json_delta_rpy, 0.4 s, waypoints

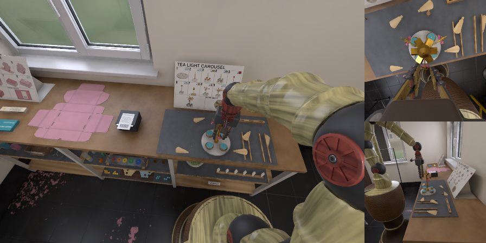R 436 20 197, 0 0 -100, -28 -96 0, 28. Base. Camera 47 193 865, 57 1 -82, 2 -100 0

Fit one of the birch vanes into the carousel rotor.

{"arm": {"position": {"x": -6.1, "y": -5.4, "z": 25.7}, "rotation": {"roll": 0.0, "pitch": 0.1, "yaw": -1.3}}, "base": {"forward": 0.0, "left": -0.1, "turn_left": 0.0}}
